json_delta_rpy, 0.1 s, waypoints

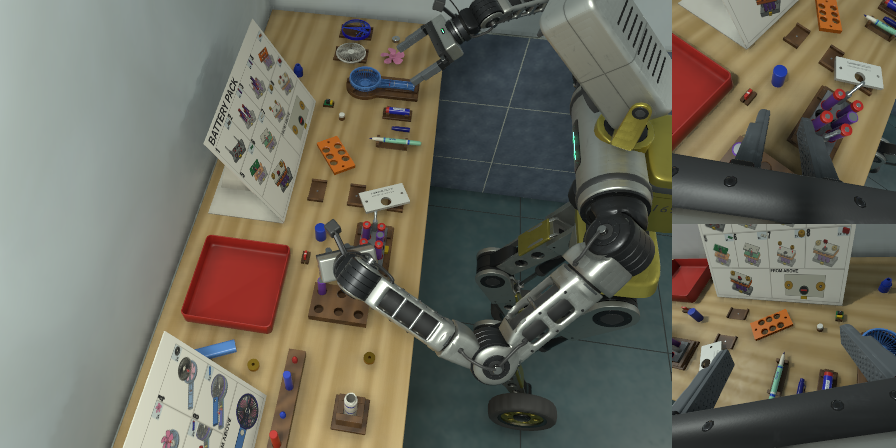R 458 -300 231, 76 30 -57, 37 -93 0, 110. L 548 199 141, 29 -66 -69, -91 -40 1, 30. Base. Camera 428 859 1224, 10 -55 -83, -99 -17 -1

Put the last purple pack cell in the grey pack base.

{"right": {"position": {"x": 0.4, "y": -0.3, "z": 0.8}, "rotation": {"roll": 0.3, "pitch": -0.2, "yaw": 0.7}}, "left": {"position": {"x": 29.5, "y": 37.1, "z": -33.6}, "rotation": {"roll": 0.4, "pitch": -0.1, "yaw": 13.9}}, "base": {"forward": 0.1, "left": 0.0, "turn_left": 0.0}}
